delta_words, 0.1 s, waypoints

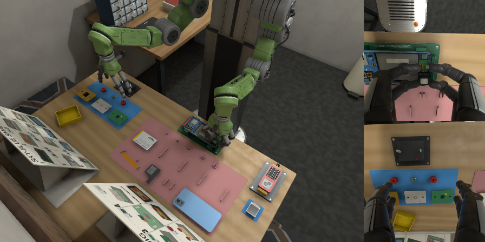R -289 783 817, 0 100 0, 79 0 -61, 126, tips 18 -74 147, 18 74 147, -18 74 147, -18 -74 147. L 157 858 580, 0 100 0, 79 0 -62, 13, tips 19 16 130, 18 -14 130, -18 -16 131, -18 16 131. Base. Camera 889, 1 79 62, 100 -1 0

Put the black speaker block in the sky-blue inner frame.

R right 0 tipaway 0i500500500m500500500 L down 4 tipaway 0 open 1t500500500i500499500m500501500r500499500 B500500500
